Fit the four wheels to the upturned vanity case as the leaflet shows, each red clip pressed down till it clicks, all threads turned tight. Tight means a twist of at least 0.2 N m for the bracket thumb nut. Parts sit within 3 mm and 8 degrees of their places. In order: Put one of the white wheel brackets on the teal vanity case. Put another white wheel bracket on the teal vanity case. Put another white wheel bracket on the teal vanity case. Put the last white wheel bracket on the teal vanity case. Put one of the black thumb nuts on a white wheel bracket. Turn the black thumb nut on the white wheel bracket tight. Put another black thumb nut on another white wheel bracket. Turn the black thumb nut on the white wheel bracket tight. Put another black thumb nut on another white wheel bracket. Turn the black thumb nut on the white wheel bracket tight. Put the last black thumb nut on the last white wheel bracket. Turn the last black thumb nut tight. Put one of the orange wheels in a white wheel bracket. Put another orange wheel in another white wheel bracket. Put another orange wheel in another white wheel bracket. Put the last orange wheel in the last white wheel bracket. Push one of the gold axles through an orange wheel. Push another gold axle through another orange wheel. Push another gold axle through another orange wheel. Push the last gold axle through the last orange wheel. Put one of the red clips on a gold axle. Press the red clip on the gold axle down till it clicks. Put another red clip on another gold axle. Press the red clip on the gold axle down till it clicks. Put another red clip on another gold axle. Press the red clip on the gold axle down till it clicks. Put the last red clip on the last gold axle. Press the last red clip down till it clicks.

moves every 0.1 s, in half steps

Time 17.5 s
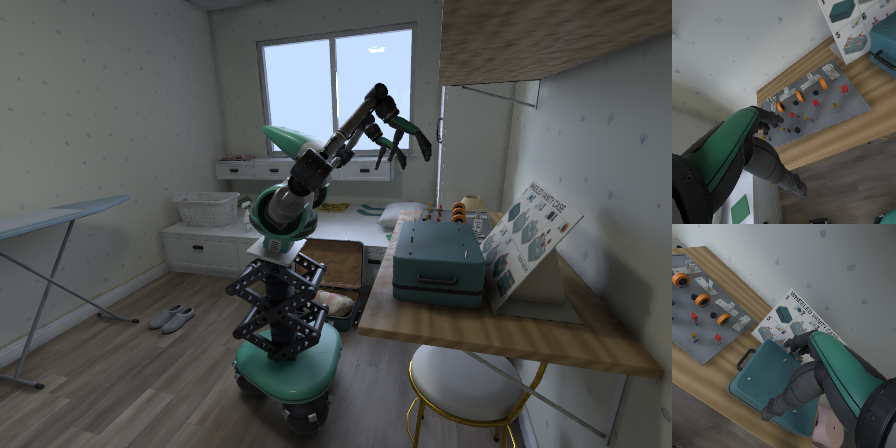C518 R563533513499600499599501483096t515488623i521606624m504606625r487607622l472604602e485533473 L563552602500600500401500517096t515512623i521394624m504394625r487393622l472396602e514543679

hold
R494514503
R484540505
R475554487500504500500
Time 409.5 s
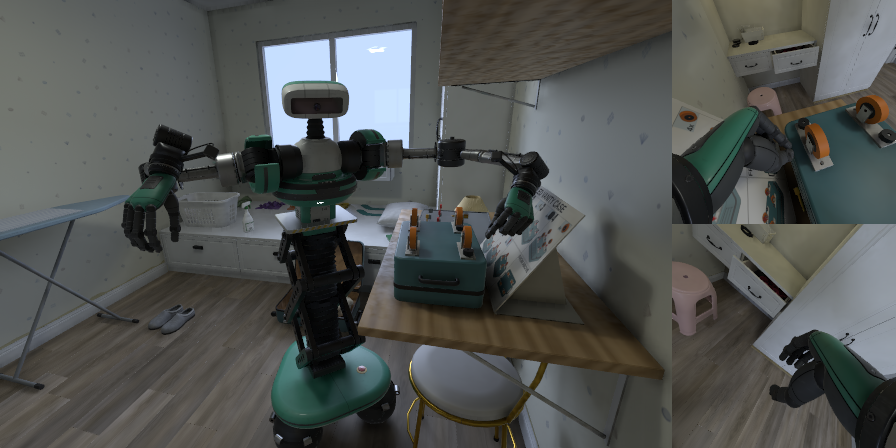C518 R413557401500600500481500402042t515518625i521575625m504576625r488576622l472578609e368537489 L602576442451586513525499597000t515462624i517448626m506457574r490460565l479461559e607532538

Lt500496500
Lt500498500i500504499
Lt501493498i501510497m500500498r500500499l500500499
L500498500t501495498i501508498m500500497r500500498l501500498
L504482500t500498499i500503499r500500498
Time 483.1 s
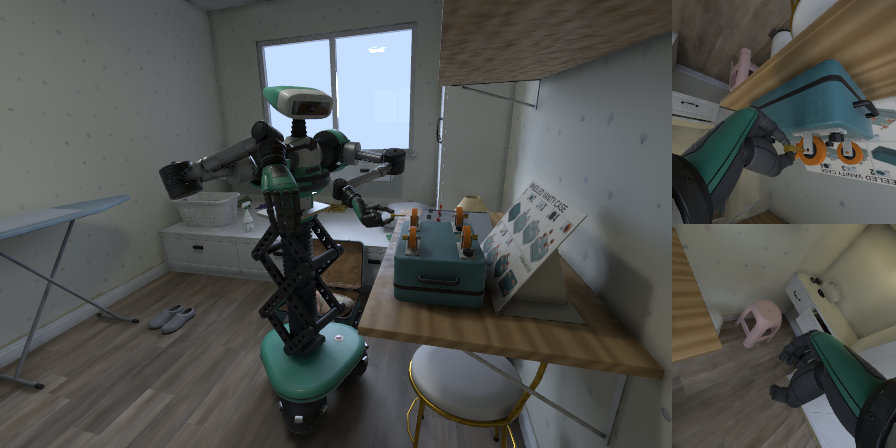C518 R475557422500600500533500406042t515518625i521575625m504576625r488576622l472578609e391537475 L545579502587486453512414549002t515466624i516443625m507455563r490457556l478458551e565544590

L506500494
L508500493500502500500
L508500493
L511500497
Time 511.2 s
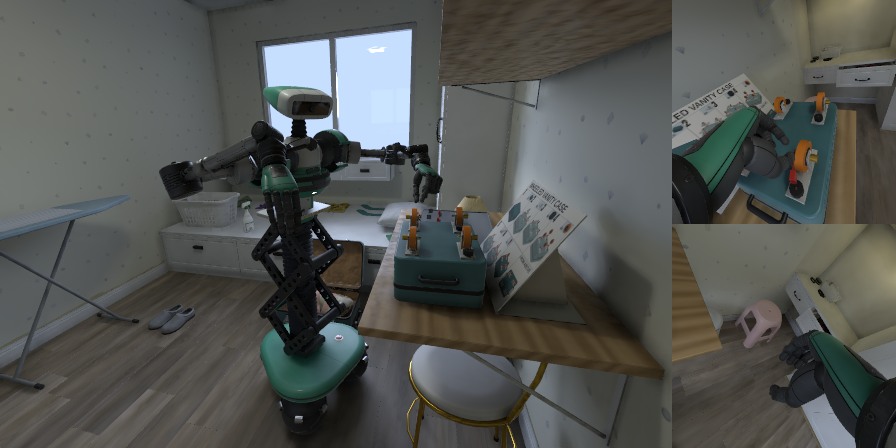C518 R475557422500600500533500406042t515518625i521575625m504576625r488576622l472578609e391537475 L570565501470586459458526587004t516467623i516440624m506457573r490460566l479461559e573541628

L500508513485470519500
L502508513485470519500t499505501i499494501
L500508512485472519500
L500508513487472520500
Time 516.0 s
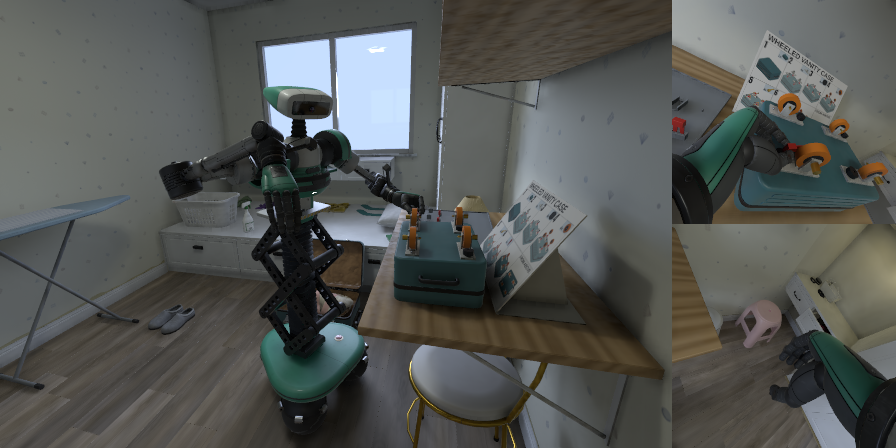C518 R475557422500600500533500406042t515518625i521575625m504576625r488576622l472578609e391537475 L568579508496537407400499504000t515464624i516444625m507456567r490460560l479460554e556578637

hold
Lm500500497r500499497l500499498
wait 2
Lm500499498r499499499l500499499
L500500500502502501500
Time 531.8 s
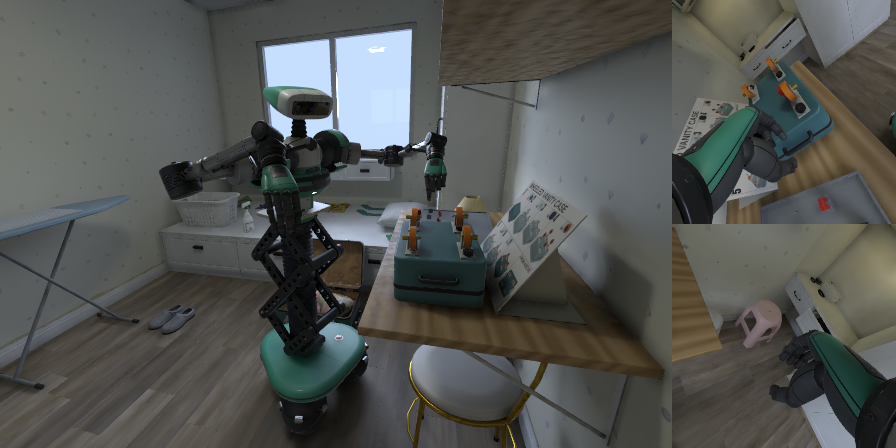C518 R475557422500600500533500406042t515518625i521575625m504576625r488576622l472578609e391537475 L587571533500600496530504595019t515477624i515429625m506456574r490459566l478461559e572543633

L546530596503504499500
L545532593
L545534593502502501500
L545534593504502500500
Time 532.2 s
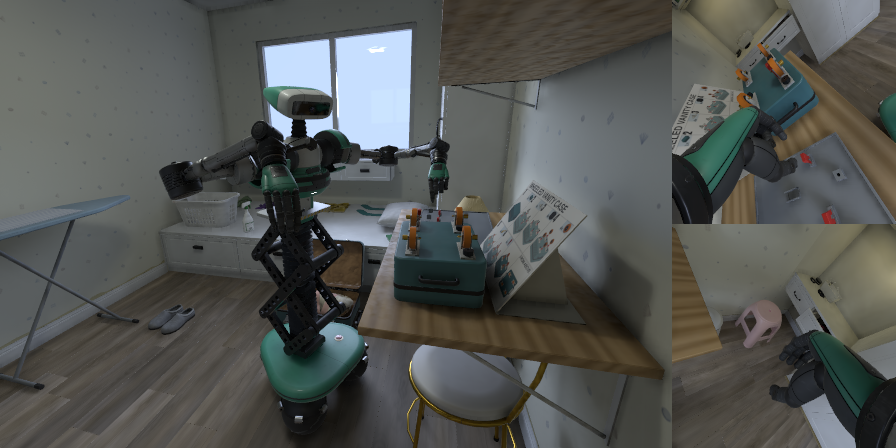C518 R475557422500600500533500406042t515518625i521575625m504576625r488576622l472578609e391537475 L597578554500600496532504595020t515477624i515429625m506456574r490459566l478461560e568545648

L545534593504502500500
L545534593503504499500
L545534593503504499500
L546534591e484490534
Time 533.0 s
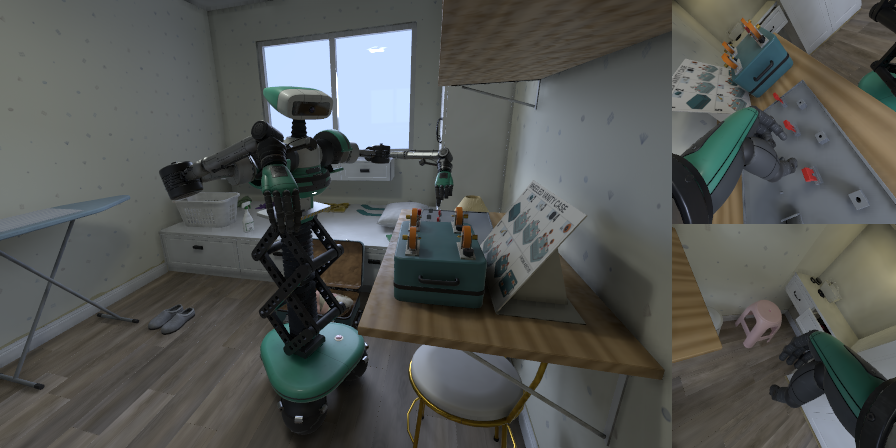C518 R475557422500600500533500406042t515518625i521575625m504576625r488576622l472578609e391537475 L616593591500600499535501594020t515477624i515429625m506456574r490459566l478461560e561543663

L529522559
L518514535
L508506515
hold
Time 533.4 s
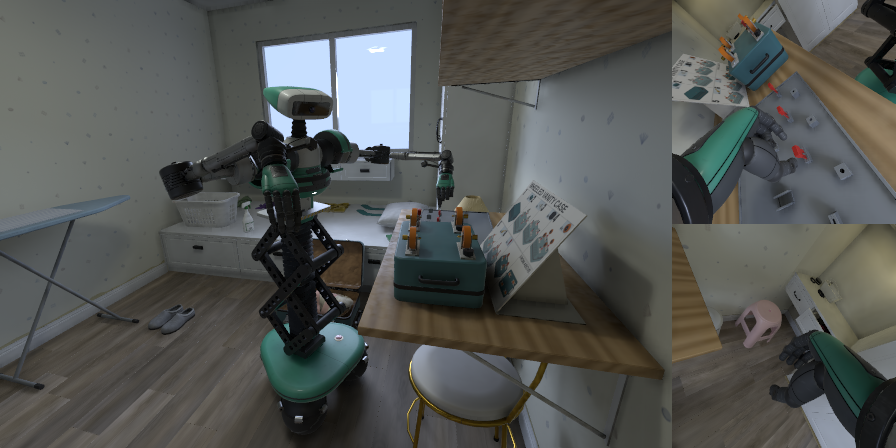C518 R475557422500600500533500406042t515518625i521575625m504576625r488576622l472578609e391537475 L620596600500600500535500594020t515477624i515429625m506456574r490459566l478461560e560544664

hold
hold
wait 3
L499508497
L500518496501498498500
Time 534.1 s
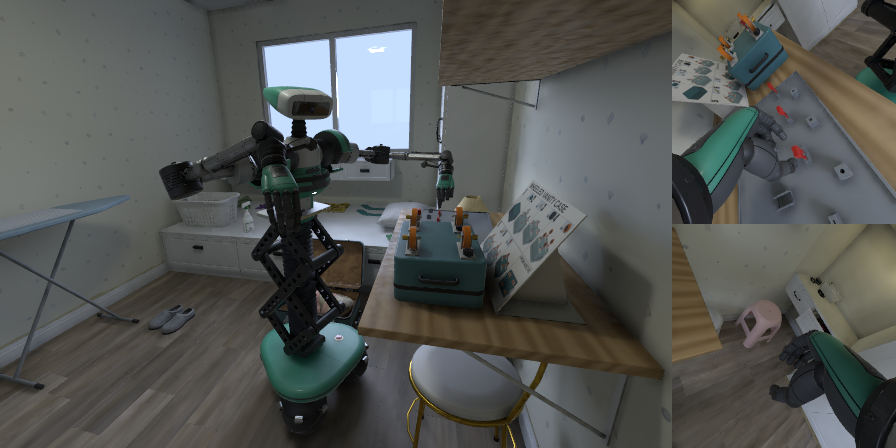C518 R475557422500600500533500406042t515518625i521575625m504576625r488576622l472578609e391537475 L620597600500600500535500594020t515477624i515429625m506456574r490459566l478461560e560544664

L501530498
L500534500
L500530500
L500520500
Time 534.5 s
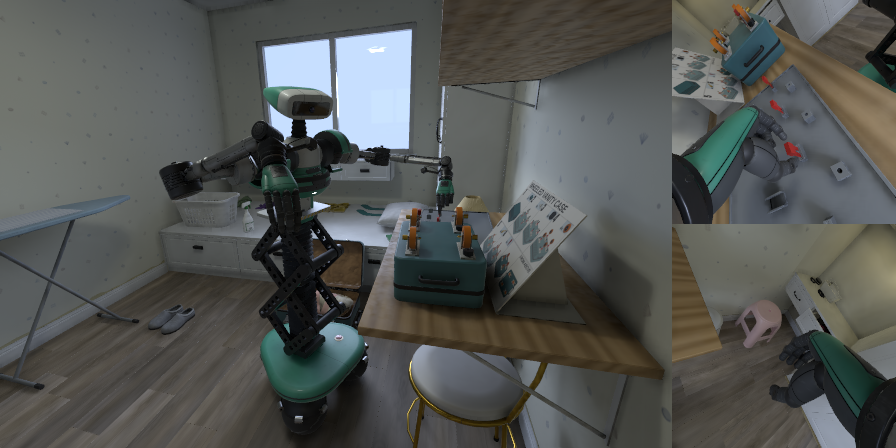C518 R475557422500600500533500406042t515518625i521575625m504576625r488576622l472578609e391537475 L620604600500600500535499594020t515477624i515429625m506456574r490459566l478461560e560546663

L500510500
hold
hold
Lt500497500i500502500
Lt500494500i500504500
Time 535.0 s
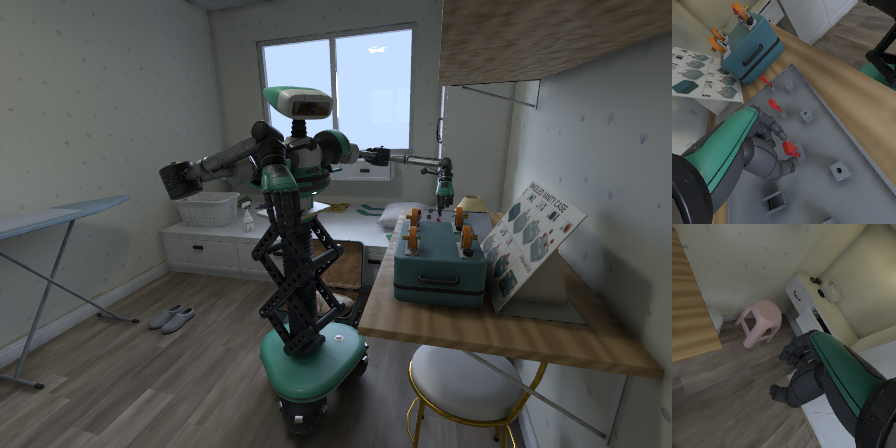C518 R475557422500600500533500406042t515518625i521575625m504576625r488576622l472578609e391537475 L620605600501600500535499594018t515476624i515430625m506456574r490459566l478461560e560546663

hold
Lt500495500i500504500
Lt500496500i500504500
Lt500496500i500504500
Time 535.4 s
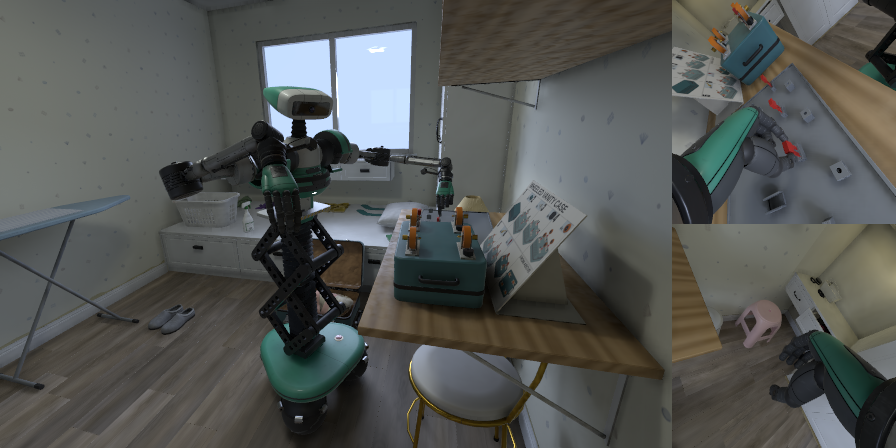C518 R475557422500600500533500406042t515518625i521575625m504576625r488576622l472578609e391537475 L620605600501600500535499594010t515470624i515434625m506456574r490459566l478461560e560546663

Lt500496500i500504500
Lt500498500i500502500
Lt500492498i501508498m500500499r500500499l501500499
Lt502483494i503517494m500500497r500500497l501500497
Lt502476490i504524490
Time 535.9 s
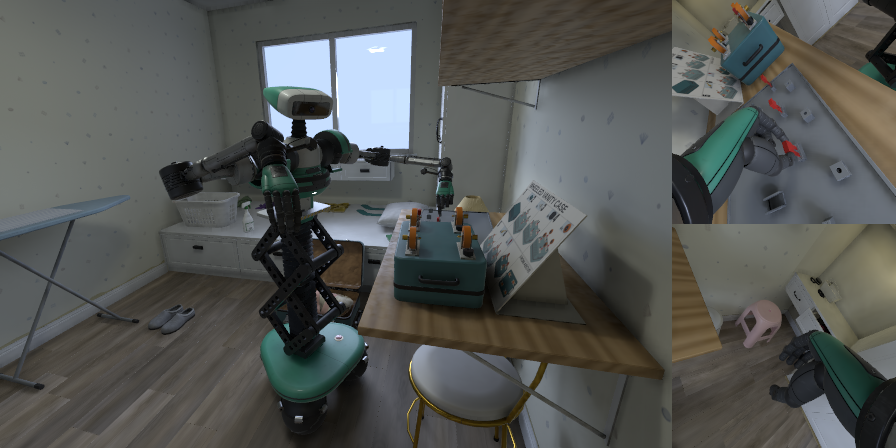C518 R475557422500600500533500406042t515518625i521575625m504576625r488576622l472578609e391537475 L620605600501600500535499594006t515467624i516437625m506456573r490459565l479461558e560546663

Lm500500497r500500497l501500497
Lt502476491i504524491m500500497r500500497l501499497
Lm500500497r500500497
Lt503476491m500500497r500500497l500500498
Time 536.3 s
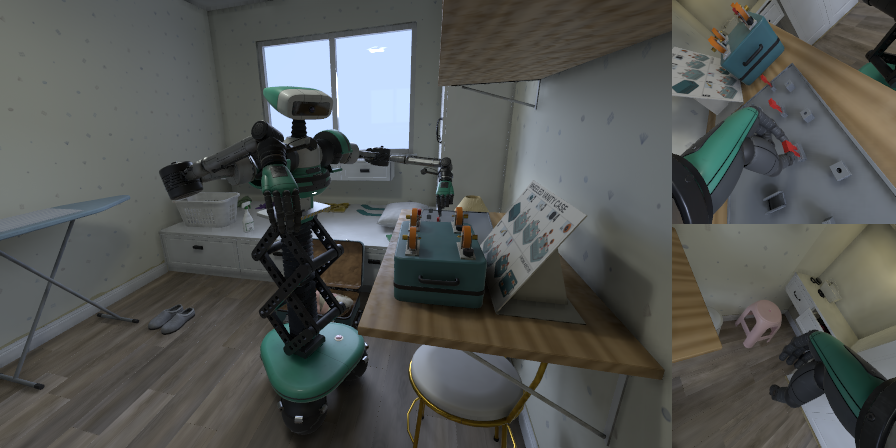C518 R475557422500600500533500406042t515518625i521575625m504576625r488576622l472578609e391537475 L620605600501600500535499594005t515466624i515438625m506456569r490459561l479460555e560546663

L500496500m500500497r500500497l500500498
L500476500
L500454500m500500497r500499497l500499498
L498436499
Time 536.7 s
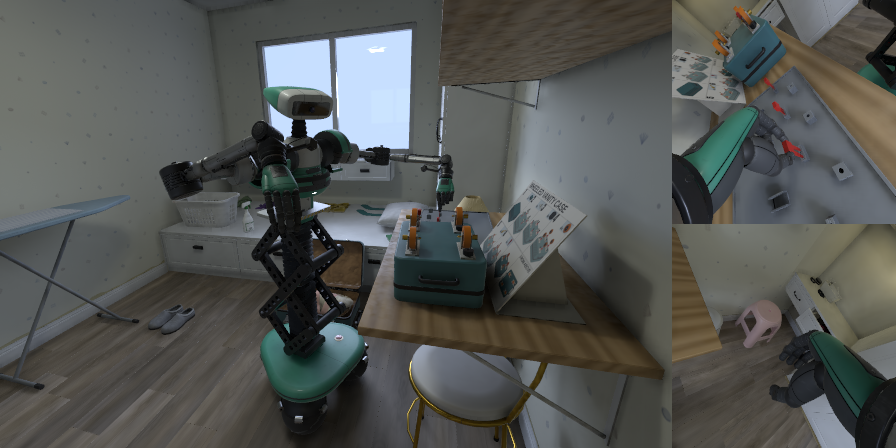C518 R475557422500600500533500406042t515518625i521575625m504576625r488576622l472578609e391537475 L620600600501600500535499594005t515466624i515438625m507456566r491459558l479460552e560545663

L499426502
L499418502m500499498r499499499l500499499e501478503
L500410500e506474497
L500406500
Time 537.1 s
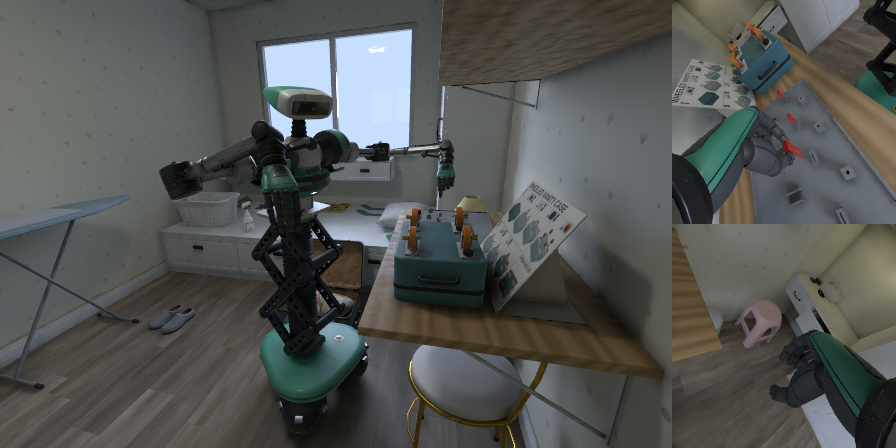C518 R475556422500600500533500406042t515518625i521575625m504576625r488576622l472578609e391537475 L620582600501600500535500594005t515466624i515438625m507455563r490458556l478459551e561540664

L499406502
L497412501
L498420499
L500438500
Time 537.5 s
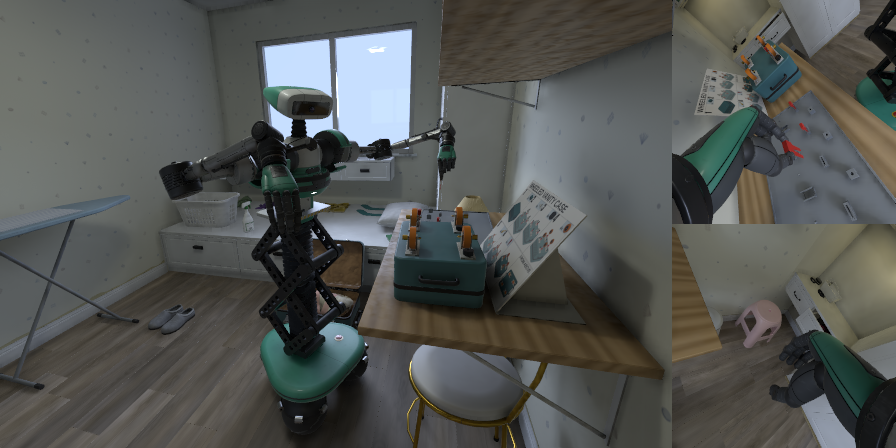C518 R475557422500600500533500406042t515518625i521575625m504576625r488576622l472578609e391537475 L620565600501600500535500594005t515466624i515438625m507455563r490458556l478459551e562537662

L500458500
L500478500
L500492500
hold
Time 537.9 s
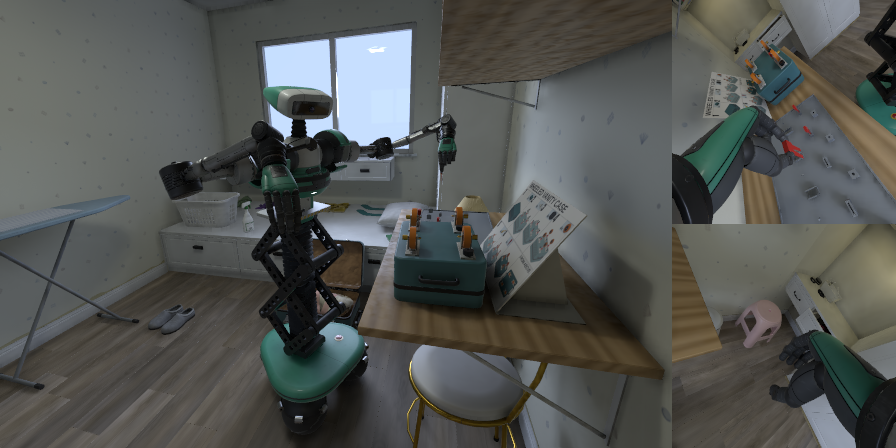C518 R475557422500600500533500406042t515518625i521575625m504576625r488576622l472578609e391537475 L620557600501600500535499594005t515466624i515438625m507455563r490458556l478459551e563536660

hold
B500500499
B501499493
B502497480
B502494465
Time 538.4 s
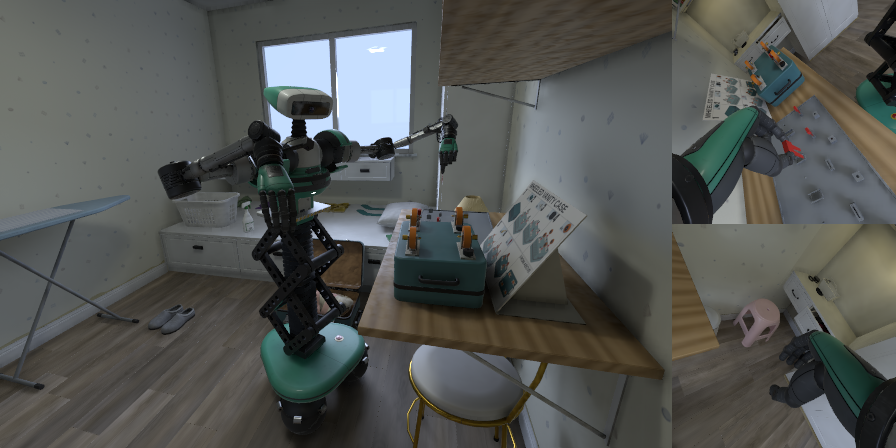C518 R471556422500600500531500405042t515518625i521575625m504576625r488576622l472578609e389537476 L621557595501600500537500593005t515466624i515438625m507455563r490458556l478459551e565536657

B503492452
B504490441
B505489433
B505488429
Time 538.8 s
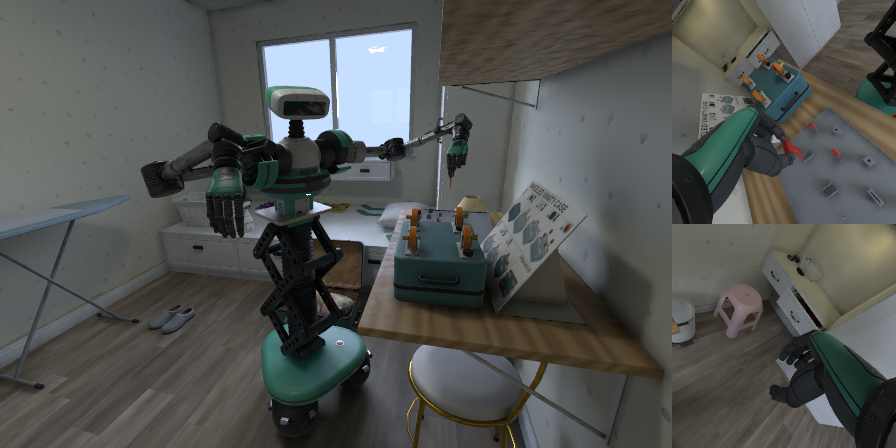C518 R442557418500600500514500401042t515518625i521575625m504576625r488576622l472578609e370537486 L619557563501600500552500585005t515466624i516438625m507455563r490458556l478459551e575536633

B505488428
B505488429
B504489433
B504490441
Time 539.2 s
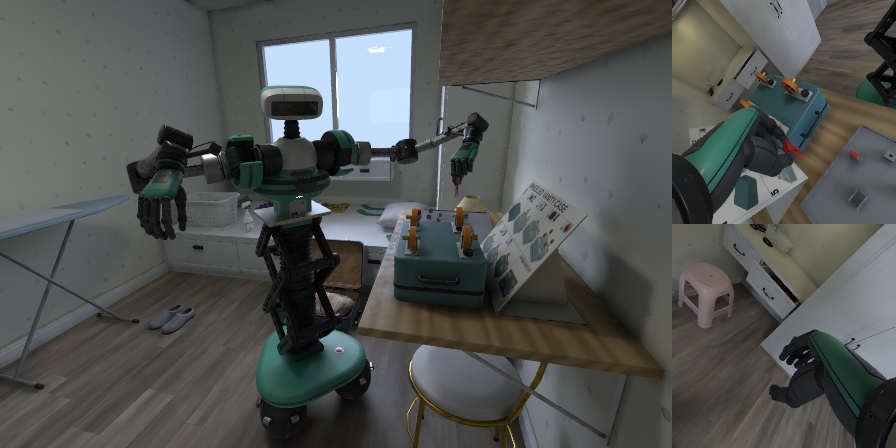C518 R406557420500600500493500400042t515518625i521575625m504576625r488576622l472578609e350537502 L609557524501600500569499572005t515466624i516438625m507455563r490458556l478459551e582536603

B504492452
B503494465
B501497479
hold
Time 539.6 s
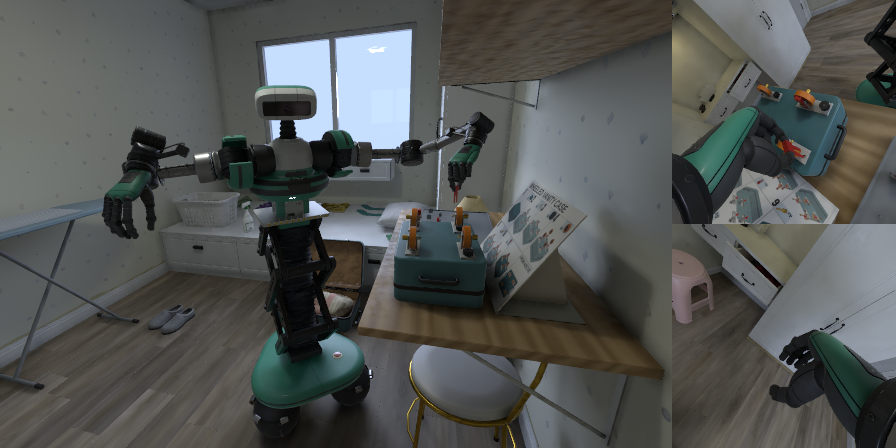C518 R387557424500600500482500402042t515518625i521575625m504576625r488576622l472578609e341537512 L601557505501600500577499564005t515466624i516438625m507455563r490458556l478459551e582536586

hold
hold
hold
hold
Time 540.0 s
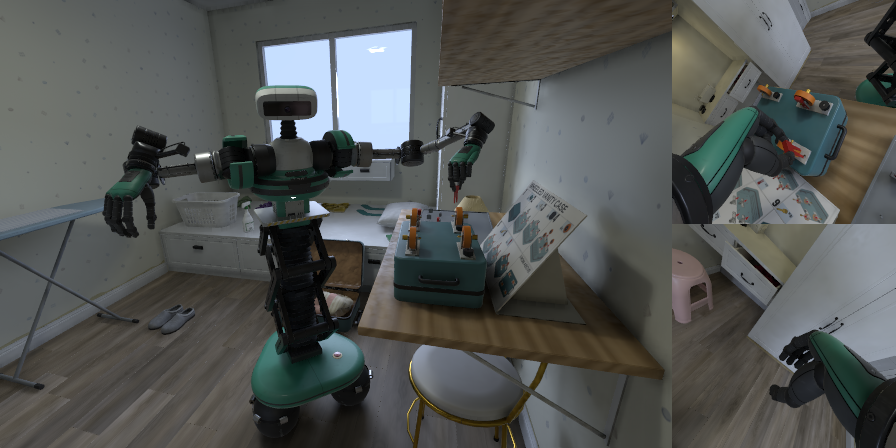C518 R387556425500600500482500402042t515518625i521575625m504576625r488576622l472578609e341537512 L601557506501600500577500564005t515466624i516438625m507455563r490458556l478459551e583536586

hold
hold
hold
L494490481500498500500
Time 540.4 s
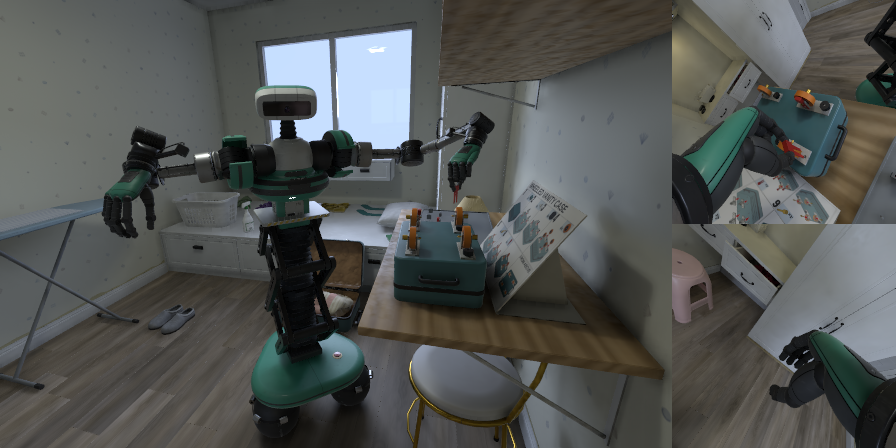C518 R387557425500600500482500402042t515518625i521575625m504576625r488576622l472578609e341537512 L601557506501600500577500564005t515466624i516438625m507455563r490458556l478459551e583536586

L486480458500494500500
L479470434500486500500
L473466419500480500500
L470466413500476500500
